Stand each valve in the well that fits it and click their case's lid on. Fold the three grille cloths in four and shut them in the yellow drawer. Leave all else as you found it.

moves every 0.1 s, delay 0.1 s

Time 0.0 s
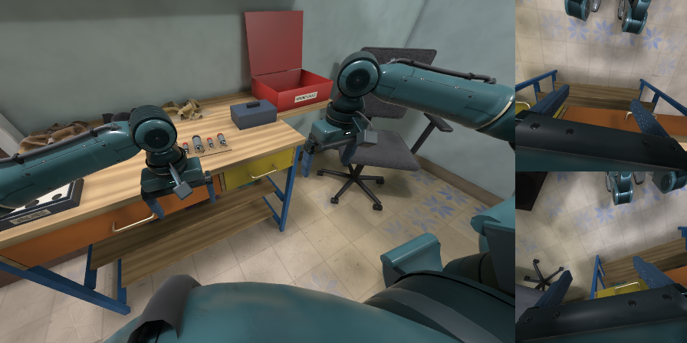C544 R543580336499600500407499463110e611537305 L458596315500600500407500463110e397550272 E478543

hold
E510498
E535492
E569485
E600479
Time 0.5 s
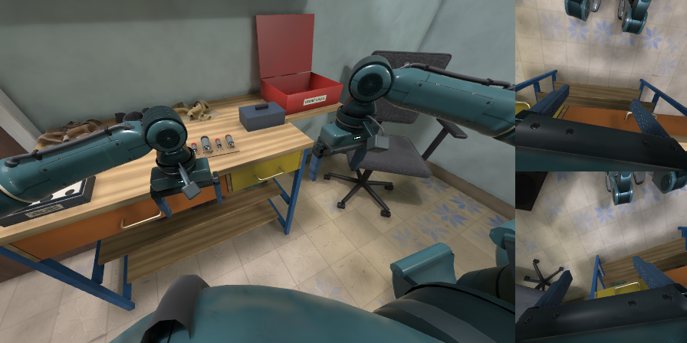C543 R548581334499600500406499467110e614537300 L462596317500600500406500467110e399550276 E485542

E618475
E618475
E599479
E565486
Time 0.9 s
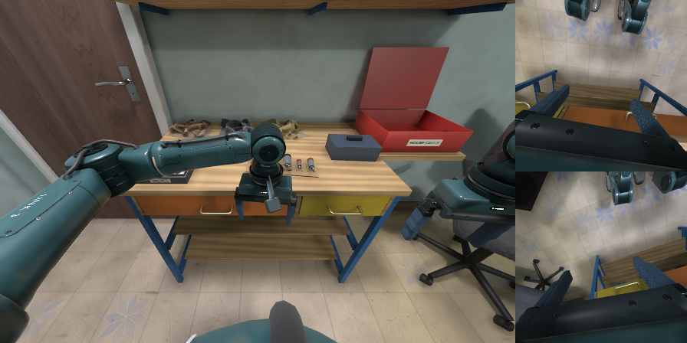C537 R590583298500600500401500513110e634539238 L505598322500600500401500513110e431552314 E513536

hold
hold
hold
hold
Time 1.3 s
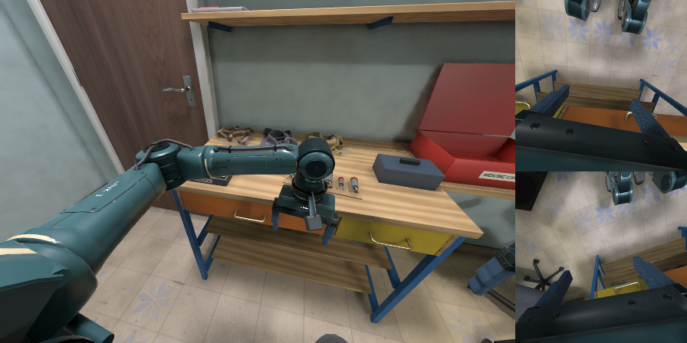C534 R605585275500600500406500534110e635541207 L527600316500600500406500534110e453554325 E520534

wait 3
R500497500e500497500 L500497500e500497500
R500491500e500491500 L500491500e500491500
R500483500e500484500 L500483500e500483500
R500477500e500479500 L500477500e500479500
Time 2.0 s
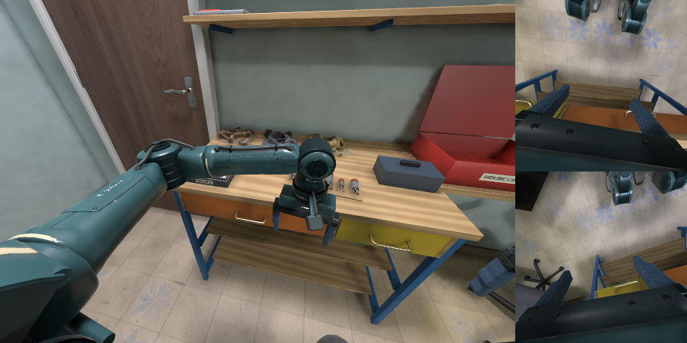C534 R605580280500600500406500534110e635537212 L528595321500600500406500534110e453549329 E520534

R500474500e500477501 L500474500e500477500
R500474500e500477501 L500474500e500476500
R500476500e500477500 L500476500e500476500
R500478500e500477500 L500478500e500477500
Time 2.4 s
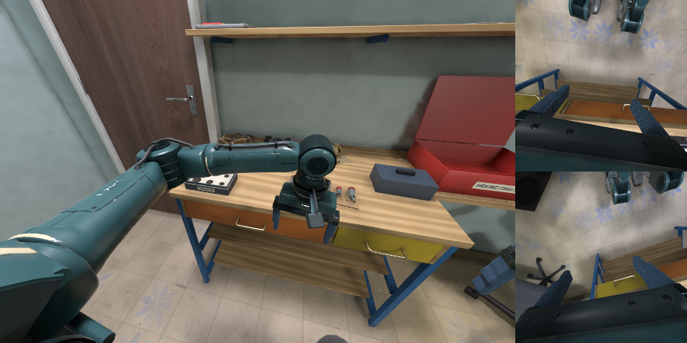C535 R603574274500600500406500535110e632532206 L526589316500600500406500535110e452544326 E520534

R500478500e500477500 L500478500e500478500
R500479500e500478500 L500478500e500478500
R500479500e500478500 L500479500e500479500
R500483500e500479499 L500483500e500480500
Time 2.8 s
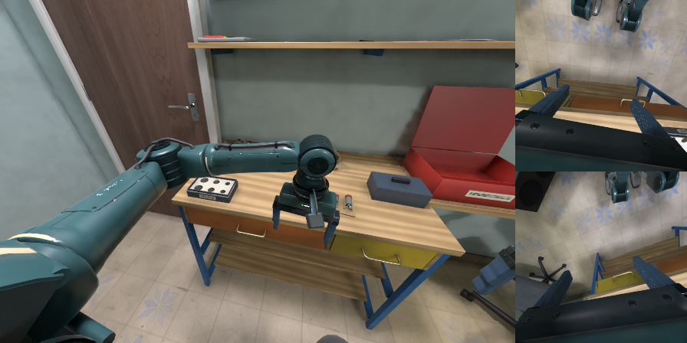C534 R603577279500600500406500535110e633535211 L526593321500600500406500534110e452548329 E520534

R500489500e500484499 L500490500e500486500
R500496500
hold
hold
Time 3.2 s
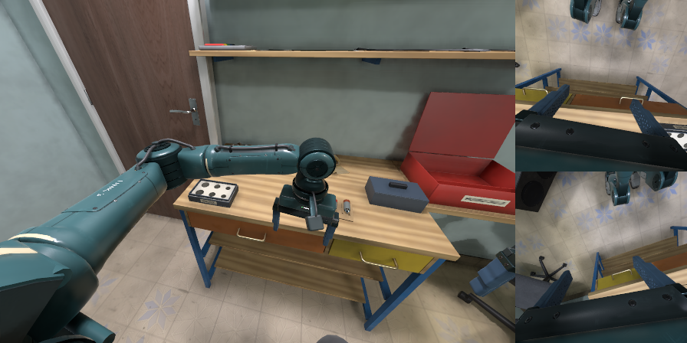C535 R604583279500600500406500535110e633540211 L526599321500600500406500534110e452553329 E520534

hold
hold
B502499501
B511497504
B525492510
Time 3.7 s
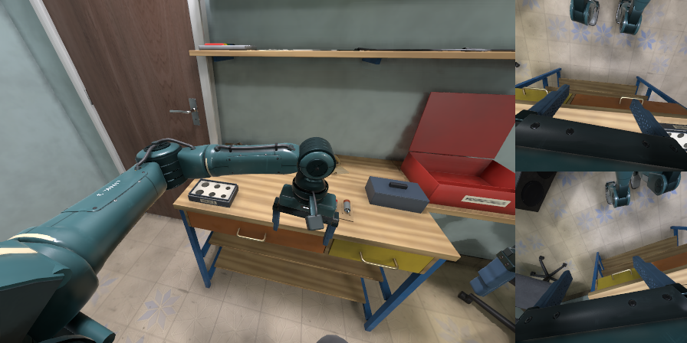C535 R603580280500600501406500535110e633537212 L526596322500600500406500535110e452550331 E520534

B539488516
B549485520
B555484521
B556483522
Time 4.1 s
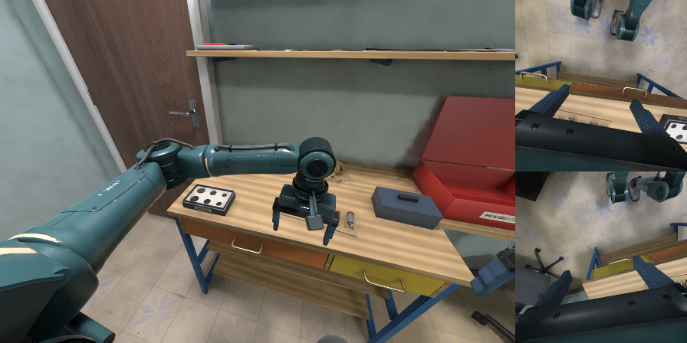C534 R605582286500600501406500535110e635539218 L528598328500600500406500534110e454552336 E520534

B552484521
B544487518
B533490513
B519494508
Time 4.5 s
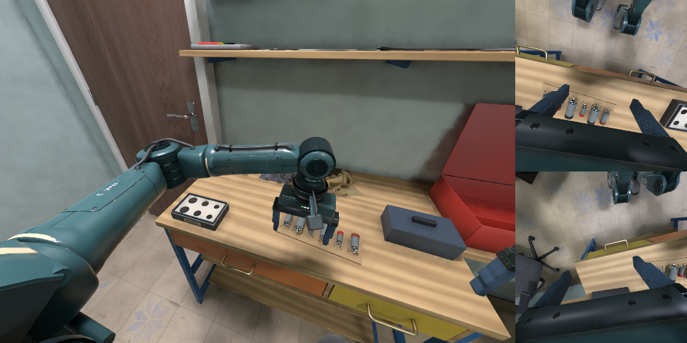C535 R604583283500600500406499534110e633539215 L526598324500600499406500534110e452552332 E520534

hold
hold
hold
hold
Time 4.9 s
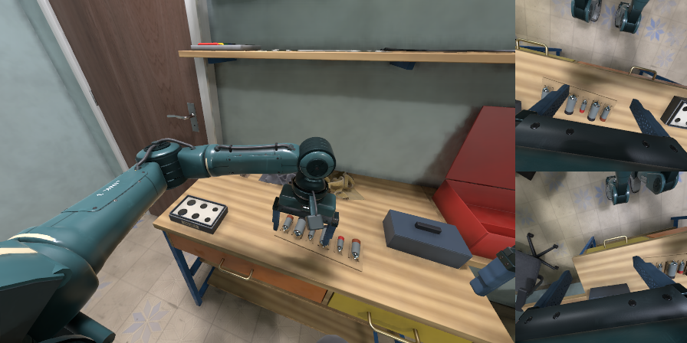C534 R601581277500600500406500535110e631538210 L524597319500600500406500534110e450551328 E520534

hold
hold
L500501501501500500500
L500502503502500499492
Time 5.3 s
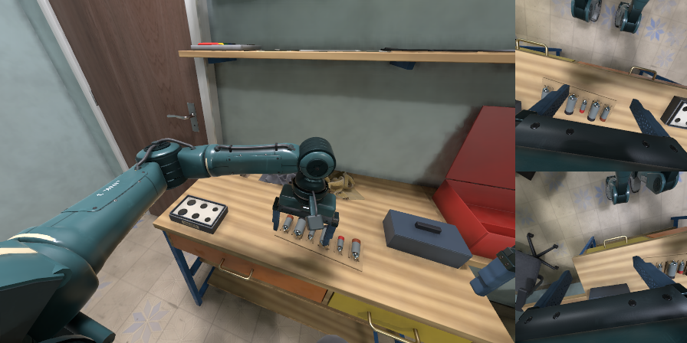C534 R601581278500600501406500535110e631538210 L524597320500600500406500534110e450551328 E520534

L499505506505501498500
L498509509508501497481
L497512513511501495500
L497514517513502494484
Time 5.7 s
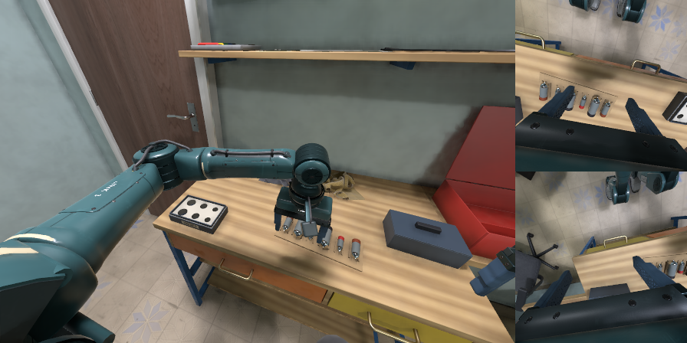C534 R601582278500600500406499535110e631538210 L524601324505599511407501536090e447552328 E520534

L497516518514502494500
L497516518515502493484
L497516519516502493500
L496515519516502494484
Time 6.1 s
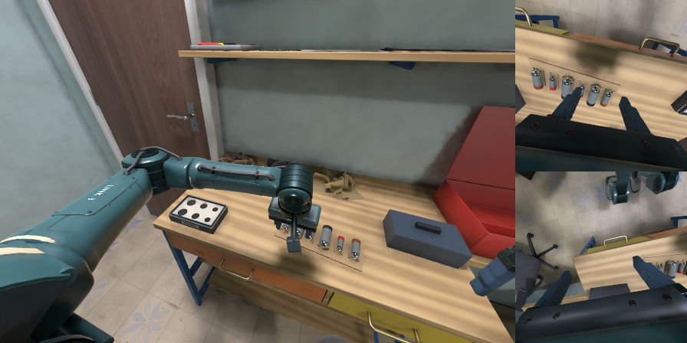C534 R601581278500600501406499535110e631538210 L522608332515593533408501539065e440556328 E520534

L496515518516502494500
L497514519516502493483
L497514518515503493500
L497513516514503494488e487509496
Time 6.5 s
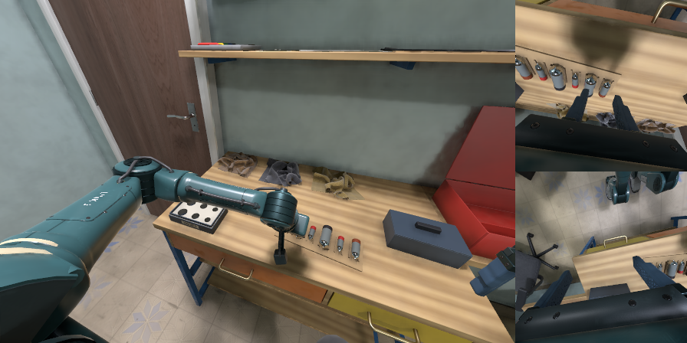C534 R601581278500600501406499535110e631538210 L521614340525581552409501542039e434561326 E520534

L497511513512502495500e491508496
L498508511509501496500e493506497
L498506507506500497500
L499503504
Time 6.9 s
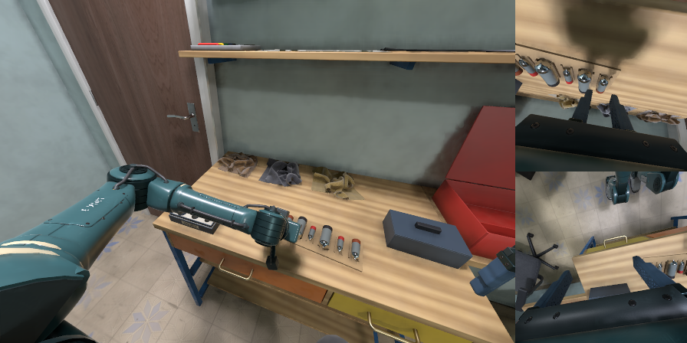C534 R601582278500600501406499535110e631538210 L520618344531571563410500544032e430563325 E520534

L499501501501500500500
hold
hold
hold
L501501501
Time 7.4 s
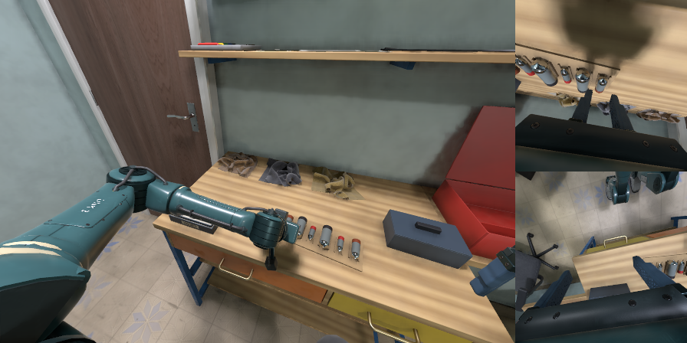C534 R601582278500600500406500535110e631538210 L520618345531571563410500544032e430564324 E520534

L501502502
L502505503
L503508505
L504511508
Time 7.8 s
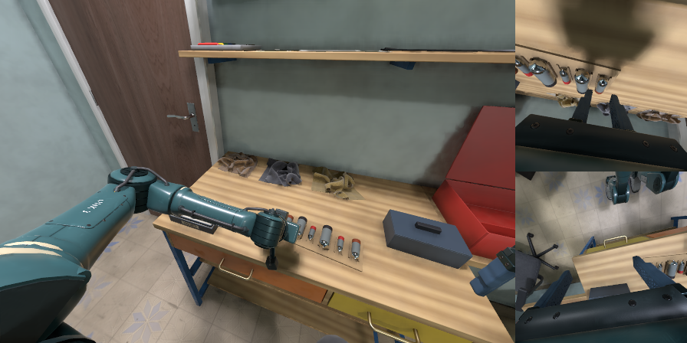C534 R601582278500600500406500535110e631538210 L520621346531571563410500544032e431565324 E520534

L505513511
L505514512
L505513511
L505511508
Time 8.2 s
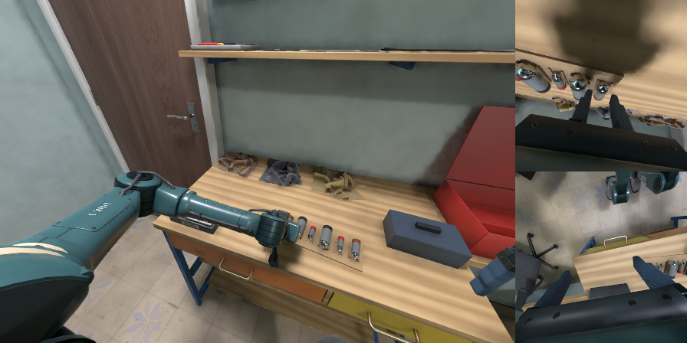C534 R601582278500600500406500535110e631538210 L523626351531571563410500544032e433567324 E520534

L503509507501499499500
L502506505
L501503502500500500500
hold
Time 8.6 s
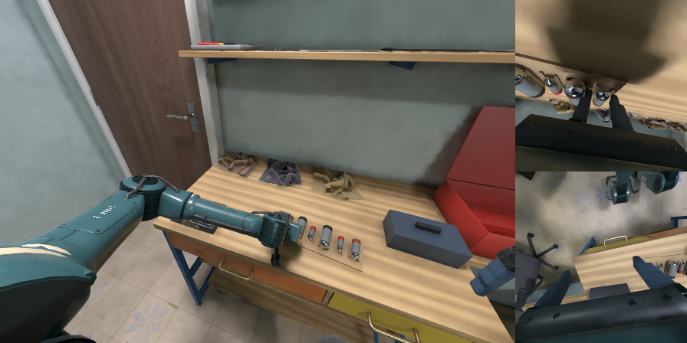C534 R601582278500600500406500535110e631538210 L524629353531570564410500544032e435569323 E520534

hold
L500500500500500500497
hold
L500500500500500500497
L500500500500500500497
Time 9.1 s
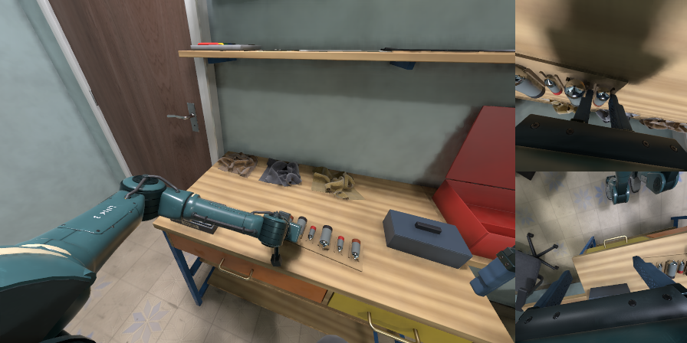C534 R601582278500600500406500535110e631538210 L524629353531570564410500544029e435569324 E520534

hold
L500500500500500500497
hold
L500500500500500500497
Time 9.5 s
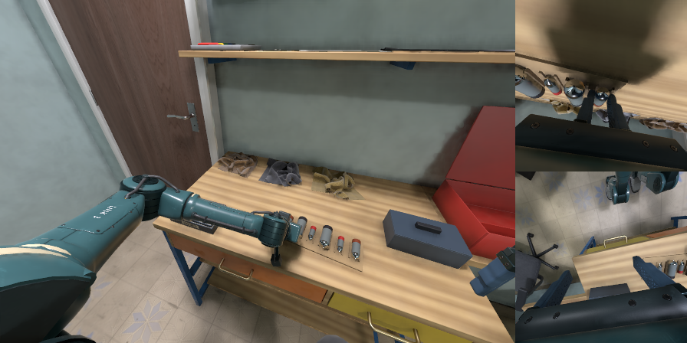C534 R601582278500600500406500535110e631538210 L524629353531570564410500544023e435569324 E520534

hold
L500500500500500500497
hold
L500500500500500500497
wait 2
L500498500
L500496500
L499491499e500491503
L499487498e499490503
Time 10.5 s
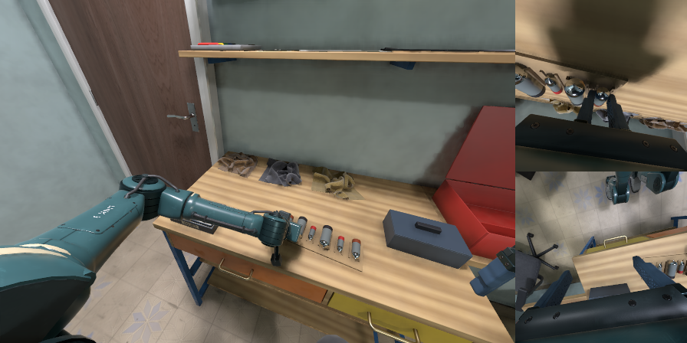C534 R601582278500600500406500535110e631538210 L524628353531570564410500544023e434567324 E520534

L498483498500501502500
L496481498501503503500
L494482499503506505500
L492486500504508508500
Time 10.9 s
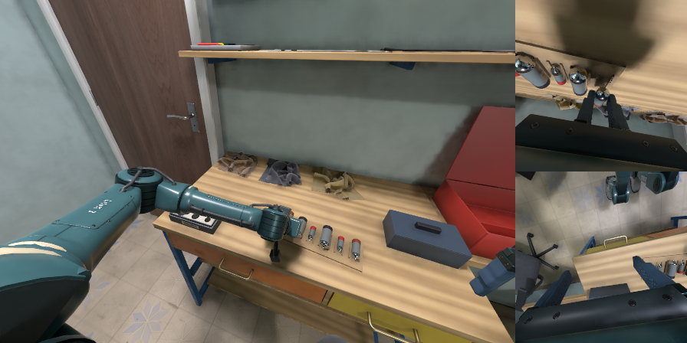C534 R601582278500600500406499535110e631538210 L522621352531571564412497547023e432563325 E520534

L491490500504510511500
L490493500505512512500
L489494500506513512500
L489493501506513512500e492485501
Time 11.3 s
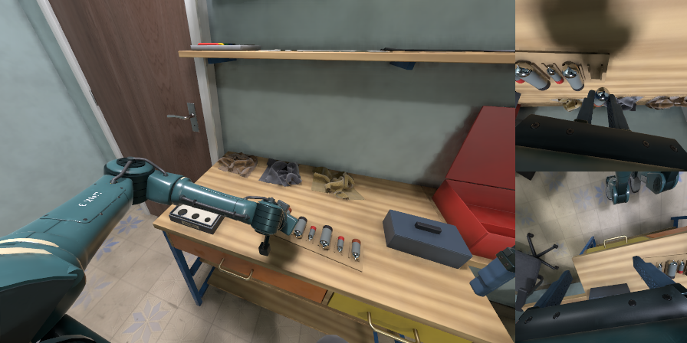C534 R601582278500600500406499535110e631538210 L518617352530571564422479559023e429557326 E520534

L489494501506513513500e493484501
L489494500506513513500e493483501
L488494500505512512500
L489494500505512512500
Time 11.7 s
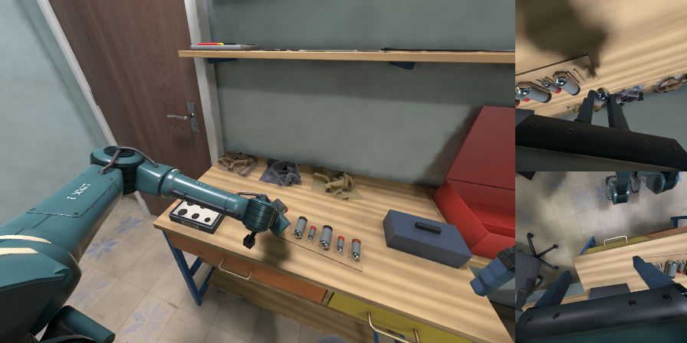C534 R601582278500600500406499535110e631539210 L513614352529571564441460570023e426550326 E520534

L489494501505513512500
L489495501505513513500
L489495501506513513500
L489495500506513512500
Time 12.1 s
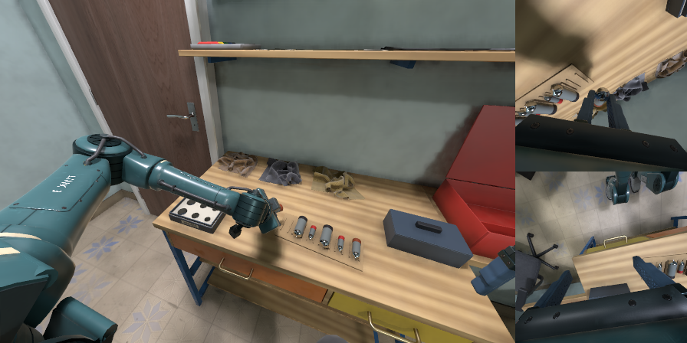C534 R601581278500600501406499535110e631538210 L508611353529571564464446576023e422544325 E520534

L489495500505512512500
L489495501506512513500e493486498
L489496501506513513500e495485498
L489496501505513512500
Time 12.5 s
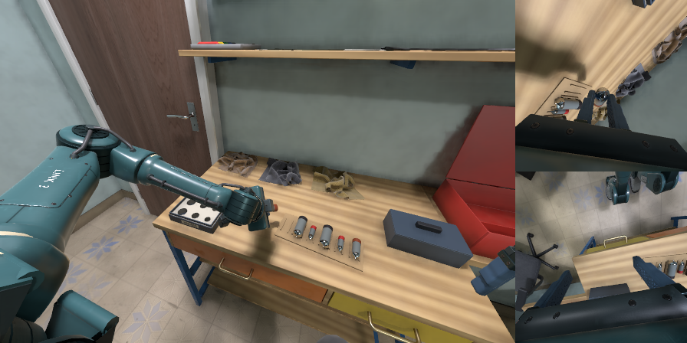C534 R601581278500600500406499535110e631537210 L503609353528571565491435575023e419538324 E520534

L489496500505513512500
L489497500505513513500
L489496500505513513500
L489497501505512512500e491495495
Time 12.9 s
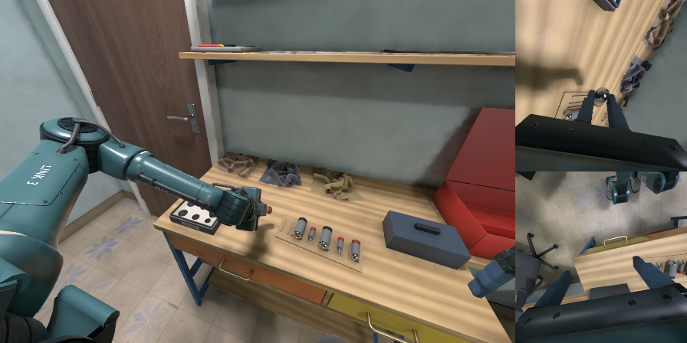C535 R601583278500600500406500535110e631539209 L499609353528571565518430569023e416536323 E520534

L489497501505512512500e487501494
L489497500505513513500
L489496501506513513500e487501494
L489498500506513513500e487503494
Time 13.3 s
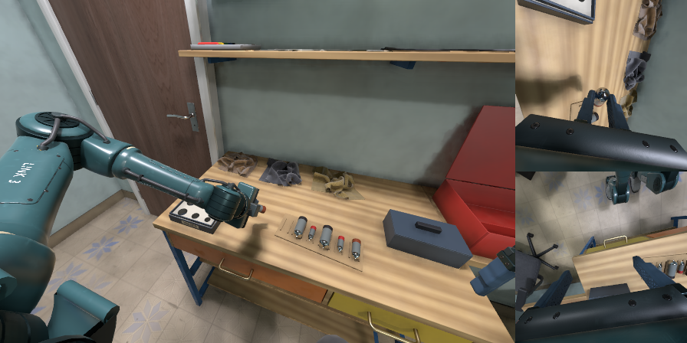C534 R601581278500600501406499535110e631538210 L494606353527571565544431557023e411534320 E520534

L488499500505513512500e487504493
L489498501505513512500e488502493
L489498501505513513500e488503493
L489499500505512513500e487504493
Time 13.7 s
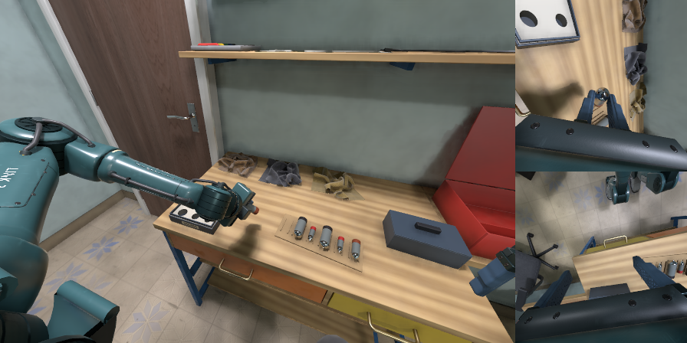C534 R601582278500600500406500535110e631538210 L489606353527571565566437541023e405536317 E520534

L489499500505512512500e489501493
L489499501505513513500e487503492
L489499501505513513500e488504492
L488499500505513513500e490502492
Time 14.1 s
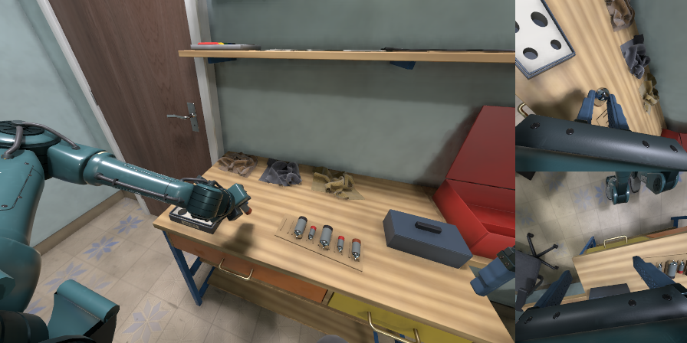C534 R601581278500600501406499535110e631538210 L484605353526571566583449522023e400537313 E520534

L489499501505513512500e488504491
L489500501505513512500e489503491
L489500500505513513500e490500492
L489500500505513513500e489503491
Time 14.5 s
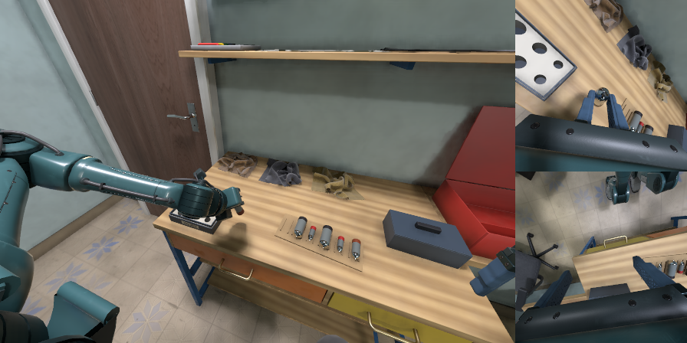C534 R601582278500600500406500535110e631538210 L479605354526571566594465501023e395538310 E520534

L488500501505512513500e490505491
L488500501505512513500
L489500500504512512500
L490500500504512511500e492502491
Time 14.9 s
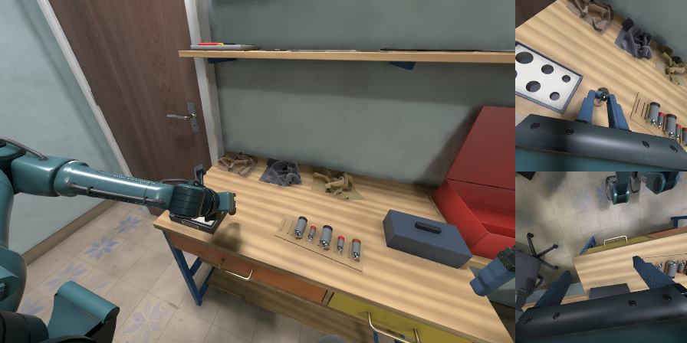C534 R601582278500600500406499535110e631538210 L474605354525571566597484481023e391539306 E520534

L492500500504510510500e491504492
L493500500503508508500e493503493
L496500500502505505500e496501496
L498500500501502502500e498501498
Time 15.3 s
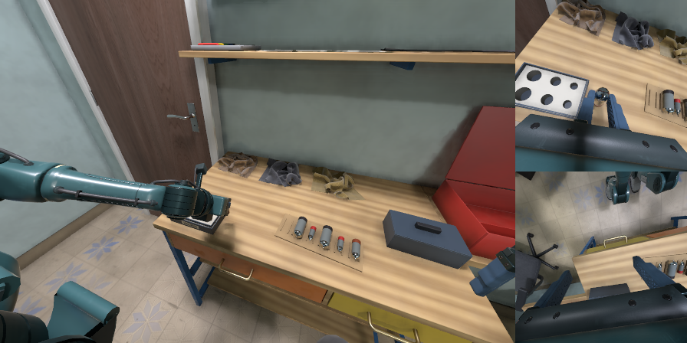C534 R601582278500600500406500535110e631538210 L471605354524571567594498467023e388540303 E520534

L499500501500501501500e499501499
hold
L500500500
hold
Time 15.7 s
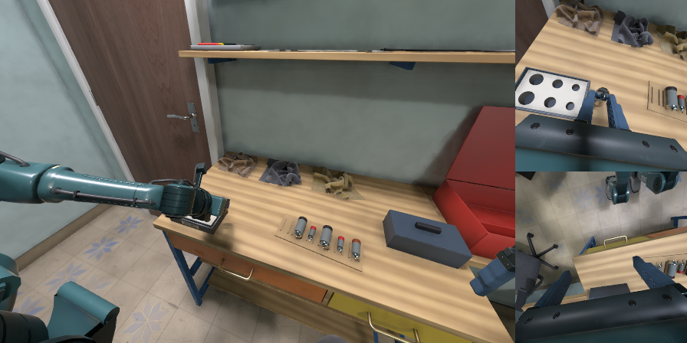C534 R601582278500600500406500535110e631538210 L471605354524571566594500465023e388540303 E520534

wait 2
L498501501
L495501504
L488503509
L481504515
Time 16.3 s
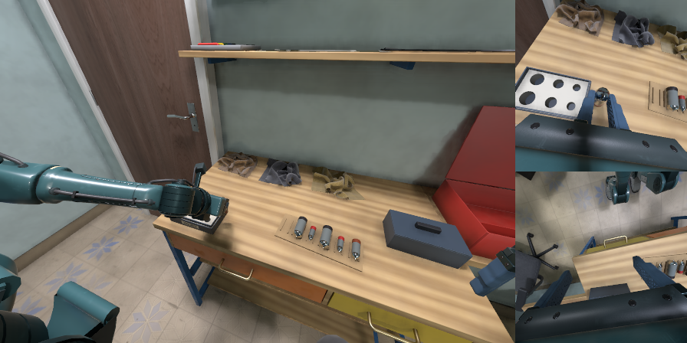C534 R601582278500600500406499535110e631538210 L469605355524571566594500466023e386541301 E520534

L473506521
L468507525
L467509526
L469510524
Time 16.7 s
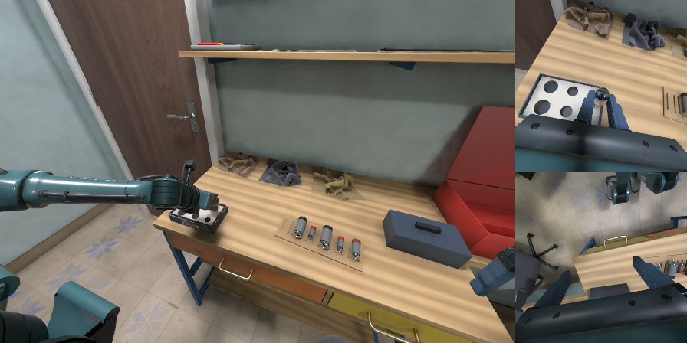C534 R601582278500600501406499535110e631538210 L457608365525571566594500466023e381542294 E520534

L476512518
L483512512
L491511506
L497510502
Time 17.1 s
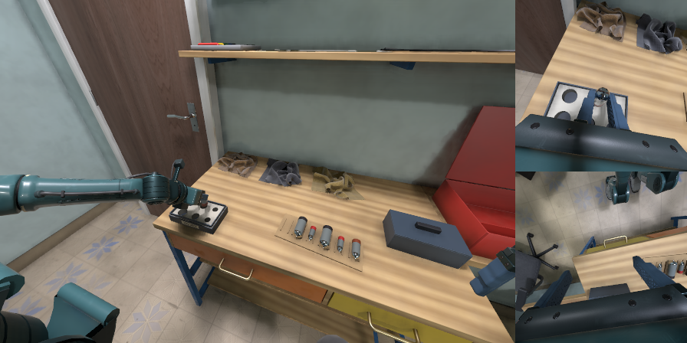C534 R601582278500600500406499535110e631538210 L448613372525571566594500466023e380543293 E520534

L500507501
L500503501
L500501500
hold
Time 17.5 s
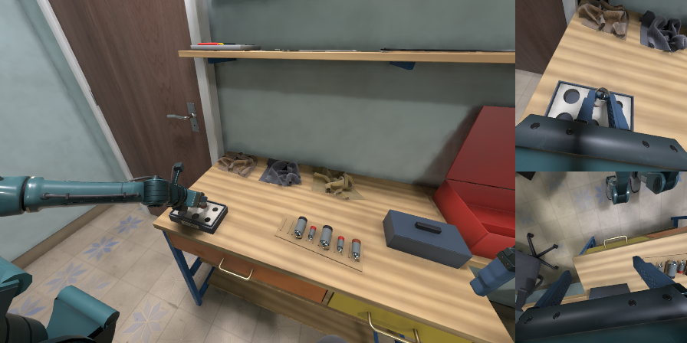C534 R601582278500600500406500535110e631538210 L447616372525571566594500466023e381544294 E520534

hold
L500500500
L499501500
L499503501
L499505502
L499508502
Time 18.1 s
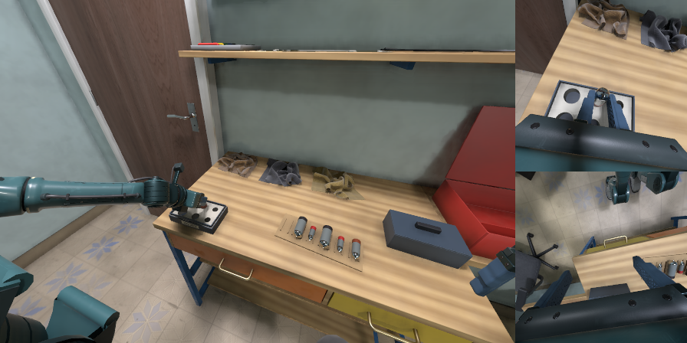C534 R601582278500600500406500535110e631538210 L447616372525571566594500466023e381544294 E520534

L499510501
L500511500
L501510500500500501500
L500507500
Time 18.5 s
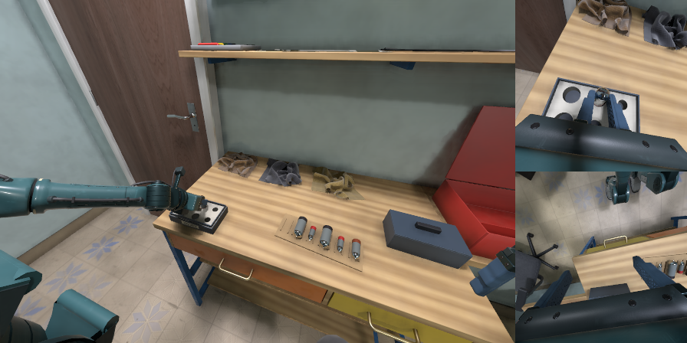C534 R601582278500600500406500535110e631538210 L447621373524571566594500466023e383545296 E520534

hold
L500502500
hold
hold
